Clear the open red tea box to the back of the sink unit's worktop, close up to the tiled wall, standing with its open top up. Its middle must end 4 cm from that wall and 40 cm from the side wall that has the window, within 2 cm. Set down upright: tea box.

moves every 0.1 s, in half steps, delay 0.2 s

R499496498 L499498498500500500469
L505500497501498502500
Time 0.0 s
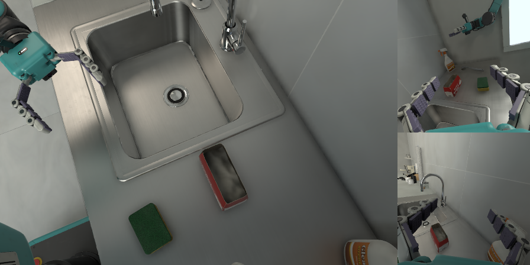C568 R521576245531507595595506468116e421510182 L440605311569507428428508432116e376522312

L519504492503492505500
L535512488504486512500
L552518483507480517500
L565524481507476521500
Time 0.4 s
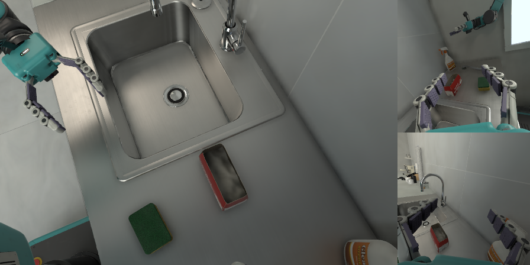C568 R521576245531507595595506468116e421510182 L442606311570509430429507430085e376522311

L574528481509470525500
L575532480510468527500
L574532478512466526500
L573530479512466527500
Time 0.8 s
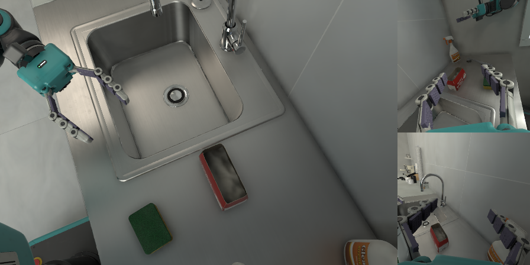C568 R521576245531507595595506468116e421510182 L453610308578521440439502421085e378519306

L570528478511466528500
R497498499 L567526480511466528500
L565524481511466528500
L561518483512466526500
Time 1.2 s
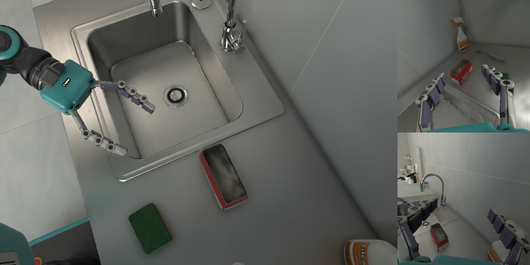C568 R521576245531507595595507468116e421510182 L466616304583537457455498411085e381515296

L559512484512468526500
L551506484510470522500
L543502486508474519500
R497496499 L533500489506480515500
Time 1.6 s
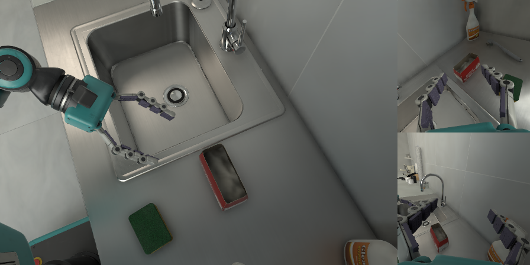C568 R521576245531507595595507468116e421510182 L477620301582552475472498404085e380511285

L523498492505486509500
L515496494503490505500
hold
hold
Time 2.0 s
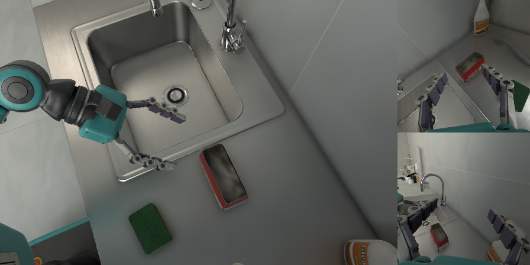C568 R521576245531507595595507468116e421510182 L482621299579559486483500401085e379509278

L497496499500500500500
hold
hold
hold
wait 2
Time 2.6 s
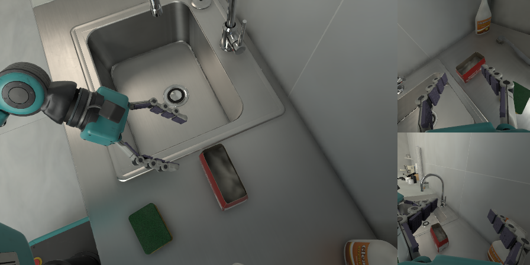C568 R521576245531507595595507468116e421510182 L483620299579560488485500401085e378508277

L496496500
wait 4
R497502499 L498502501
R497514499e504520500 L498514501e503520501
R497532499e503538501 L498532501e503538501
R497550499e505554502 L498550501e505554502
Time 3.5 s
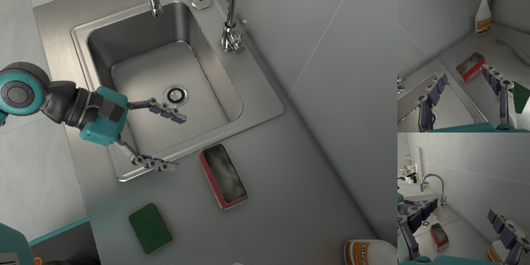C568 R521576245531507595595507468116e421510182 L483620299579560488485500401085e378508277

R497562499e512560501 L497562499e513560507
R497560499e512558501 L497560499e513560507
R498556501e510558501 L499556498e509558504
R498552501e505556502 L497552499e503556501
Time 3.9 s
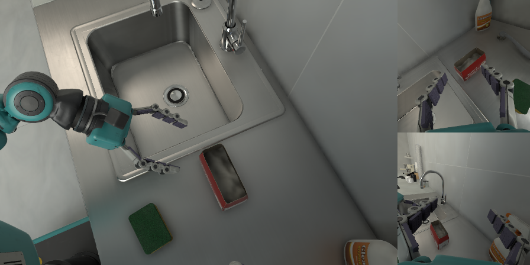C568 R521584245531507595595507468116e422517182 L483628299579560488485500401085e379516277

R497546499e500554500 L497546499e497552499
R497532499e494546501 L497532499e490544494
hold
hold
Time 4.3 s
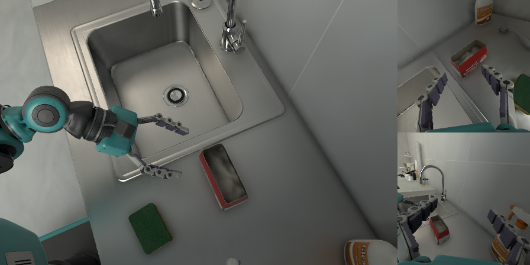C568 R521593245531507595595507468116e422527182 L483638299579560488485500401085e380525278

hold
hold
hold
L509514500
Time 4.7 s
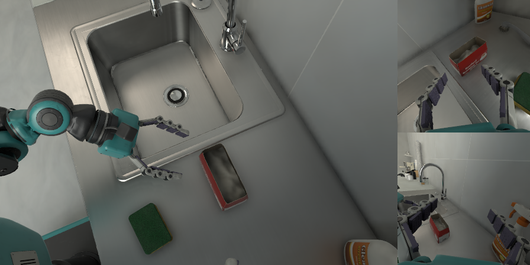C568 R521595245531507595595507468116e421530182 L483640299579560488485500401085e378528276

L519530497
L532552496
L542566493
L544568492
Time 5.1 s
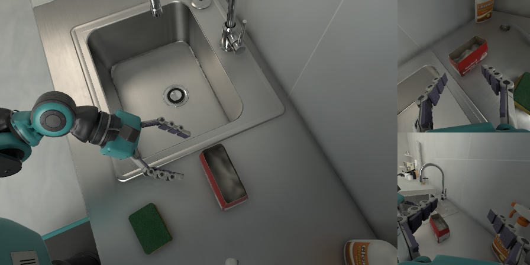C568 R521596245531507595595506468116e421530182 L484642299579560488485500401085e381529278

L540564494
L531550495
L520536496501502502500
L512518496
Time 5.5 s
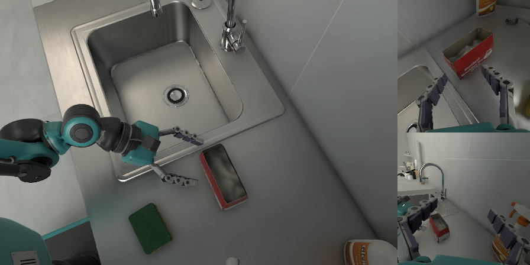C568 R521596245531507595595507468116e421530182 L491654298579560488485500401085e396537283

L504506498
hold
hold
L512496496
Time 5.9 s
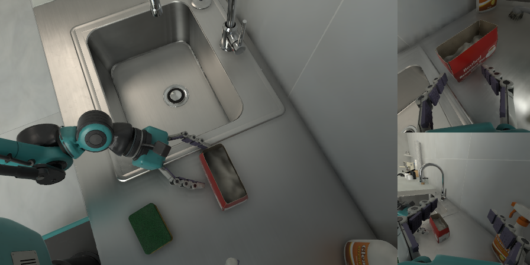C568 R521596245531507595595507468116e421530182 L494658297579560488484500401085e401541285

L524496494
L538496495499498498500
L547496502
L558496510
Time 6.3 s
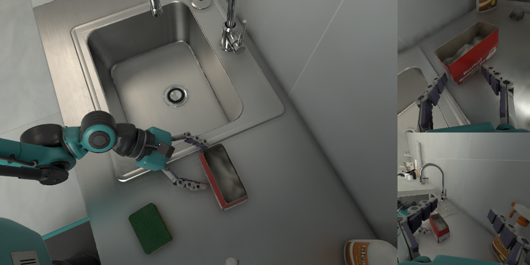C568 R521596245531507595595507468116e421530182 L497658297579560487484500401085e401541285

L569498515499500498500
L579498516498500496500
L587498519
L591496521500500496500
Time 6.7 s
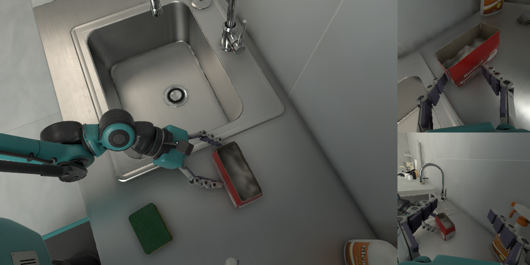C568 R521596245531507595595507468116e421530182 L507658298579560487485500401085e405543284

L593496520500500496500
L593496520500500496500
L595496519499500494500
L595496519
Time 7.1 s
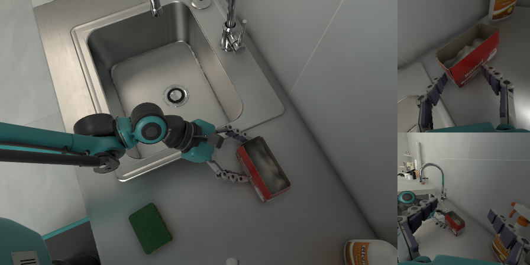C568 R521596245531507595595507468116e421530182 L523659301580558487484499401085e410548286

L593498520500500496500
L587498519500500496500
L580498518
L566496517500498496500
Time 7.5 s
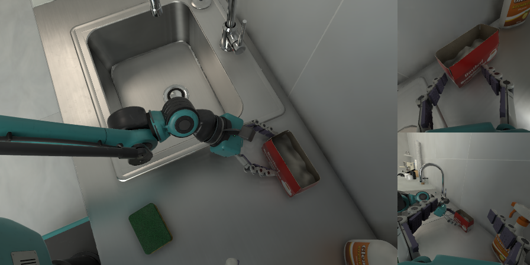C568 R521596245531507595595507468116e421530182 L539659304581557486484499401085e417555287

L552496513
L539496509
L529496507501500497500
hold
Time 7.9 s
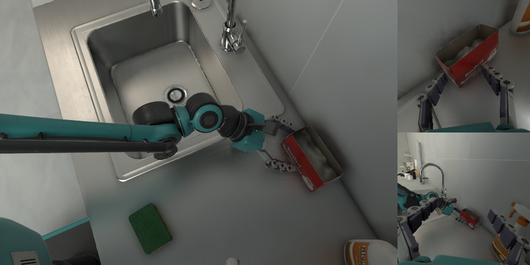C568 R521596245531507595595507468116e421530182 L550659307582555486484499401085e422562288

hold
hold
hold
L485484501500500500531
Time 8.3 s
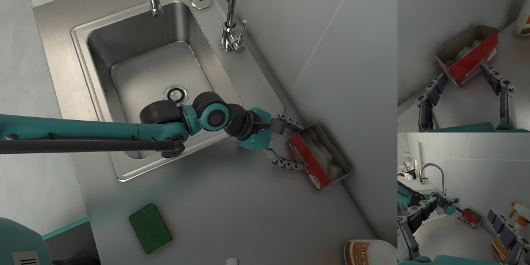C568 R521596245531507595595507468116e421530182 L553659308583555486484500401085e423564288

L471468504
L450446509
L435428510
L423410512
L414402512
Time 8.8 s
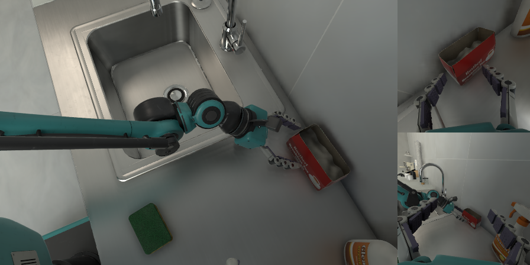C568 R521596245531507595595507468116e421530182 L550655308583555487484500401095e420560288

L412400513
L412406513
L420420511
L431436510
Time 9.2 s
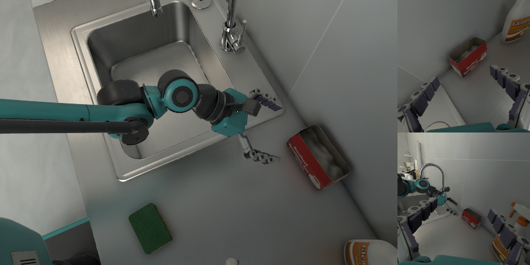C568 R521596245531507595595507468116e421530182 L536640311583555487484500401116e407546286

L446454509
L460468506
L477482503
hold
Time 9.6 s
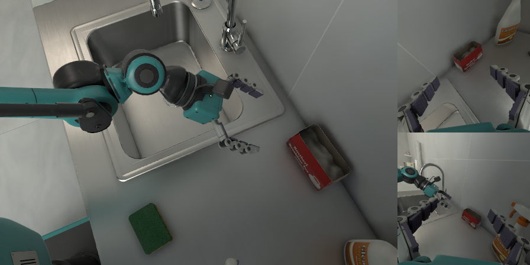C568 R521596245531507595595507468116e421530182 L524628312583555487484500401116e395537283

hold
L497496499
hold
hold
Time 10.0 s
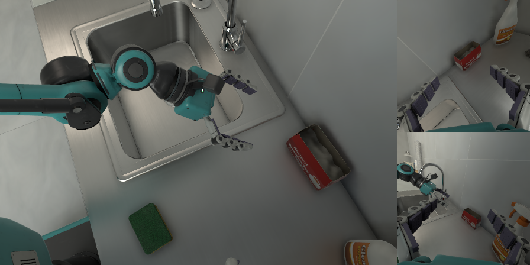C568 R521596245531507595595507468116e421530182 L521626313583555486484500401116e392535283

hold
hold
hold
hold
hold
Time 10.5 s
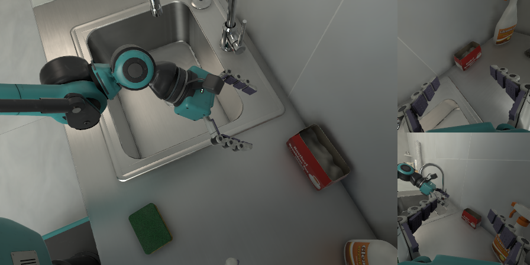C568 R521596245531507595595507468116e421530182 L521626313583555486484500401116e392535283

hold
hold
hold
hold
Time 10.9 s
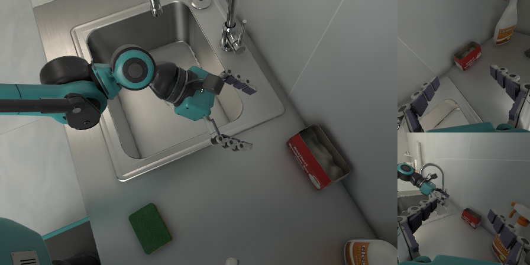C568 R521596245531507595595507468116e421530182 L521626313583555486484500401116e392535283

done
